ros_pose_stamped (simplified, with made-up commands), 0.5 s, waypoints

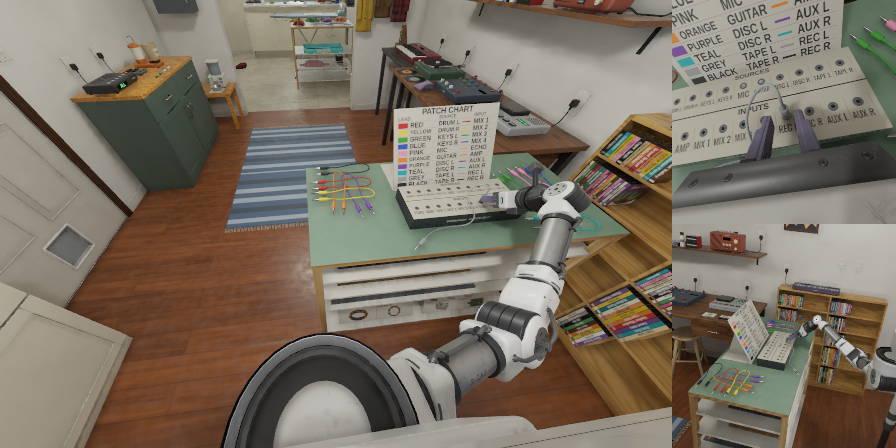R 739 -588 857, 75 1 -66, 1 -100 0, 30. Base. Camera 248 -10 1357, 66 -8 -75, -12 -99 0
pose: {position: {x: 0.7388, y: -0.5881, z: 0.8571}, orientation: {x: -0.911, y: -0.005, z: -0.412, w: 0.002}}
gripper: {position: 0.0297}
base: {forward: 0.0000, left: 0.0000, turn_left: 0.000}

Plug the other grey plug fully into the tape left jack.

pose: {position: {x: 0.6415, y: -0.5615, z: 0.9840}, orientation: {x: -0.957, y: 0.083, z: -0.277, w: -0.022}}
gripper: {position: 0.0298}
